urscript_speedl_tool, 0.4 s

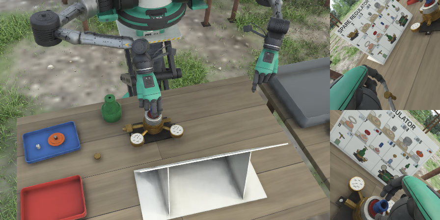R -8 842 718, 0 100 0, 28 0 -96, 34, tips 15 22 124, 24 72 125, 7 71 125, -10 40 66, -21 39 60. L 382 840 857, 0 100 1, 32 -1 95, 43, tips 15 -8 125, 15 -85 125, 6 -45 63, -10 -43 56, -22 -42 51. Base. Camera 982, 3 76 64, 100 -4 0

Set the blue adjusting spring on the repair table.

speedl(in_tool([0.000, 0.000, 0.000, 0.00, 0.00, 0.00]), a=5) # right
rq_move(192) # right
set_thumb([0.000, 0.016, 0.000]) # right
set_index([0.000, -0.012, 0.000]) # right
set_middle([0.000, -0.013, 0.000]) # right
set_ring([0.000, 0.000, 0.000]) # right
set_little([0.000, 0.000, 0.000]) # right
speedl(in_tool([0.000, 0.000, 0.000, 0.00, 0.00, 0.00]), a=5) # left
rq_move(182) # left
set_thumb([0.000, 0.000, 0.000]) # left
set_index([0.000, 0.000, 0.000]) # left
set_middle([0.000, 0.000, 0.000]) # left
set_ring([0.000, 0.000, 0.000]) # left
set_little([0.000, 0.000, 0.000]) # left
set_base([0.000, 0.000, 0.000])
